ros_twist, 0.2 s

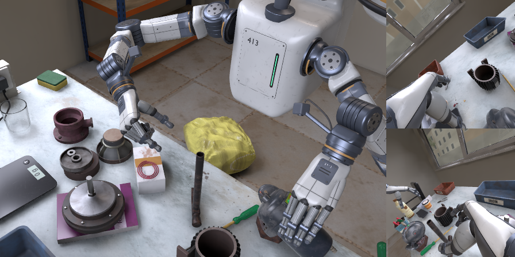R 453 -38 238, -34 78 -52, 92 40 0, 49, tips 15 3 124, 15 90 126, 6 44 74, -10 40 66, -21 39 60. L 446 327 246, 0 0 -100, -100 0 0, 96, tips 15 12 123, 21 -106 124, 4 -106 125, -13 -107 122, -28 -104 102. Camera 979 464 874, -60 -47 -64, -64 76 5

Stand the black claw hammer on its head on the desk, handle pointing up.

right_twist: {linear: {x: -0.002, y: -0.025, z: 0.029}, angular: {x: 0.00, y: 0.00, z: 0.00}}
right_gripper: {position: 0.049}
right_thumb: {thumb_x: 0.000, thumb_y: 0.000, thumb_z: 0.000}
right_index: {index_x: 0.000, index_y: 0.000, index_z: 0.000}
right_middle: {middle_x: 0.000, middle_y: 0.000, middle_z: 0.000}
right_ring: {ring_x: 0.000, ring_y: 0.000, ring_z: 0.000}
right_little: {little_x: 0.000, little_y: 0.000, little_z: 0.000}
left_twist: {linear: {x: 0.000, y: 0.000, z: 0.000}, angular: {x: 0.00, y: 0.00, z: 0.00}}
left_gripper: {position: 0.096}
left_thumb: {thumb_x: 0.000, thumb_y: 0.000, thumb_z: 0.000}
left_index: {index_x: 0.000, index_y: 0.000, index_z: 0.000}
left_middle: {middle_x: 0.000, middle_y: 0.000, middle_z: 0.000}
left_ring: {ring_x: 0.000, ring_y: 0.000, ring_z: 0.000}
left_little: {little_x: 0.000, little_y: 0.000, little_z: 0.000}
